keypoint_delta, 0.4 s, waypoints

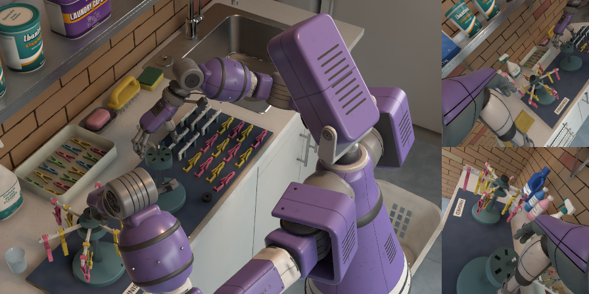R -160 1258 1354, 0 100 0, -86 0 -51, 90, tips 15 -6 125, 24 99 125, 6 99 125, -10 40 66. L -197 1029 874, 0 100 0, 62 0 -78, 90, tips 15 6 124, 23 -99 125, 6 -99 125, -10 -40 66. Base. Camera 1477, 1 68 73, 100 -1 0

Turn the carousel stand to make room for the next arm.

R499540501496500498504500502t500499499i500500500m500500501r500500500 L500500500503499497498499504t500500500i500500500m500500501r500500500 B500500500
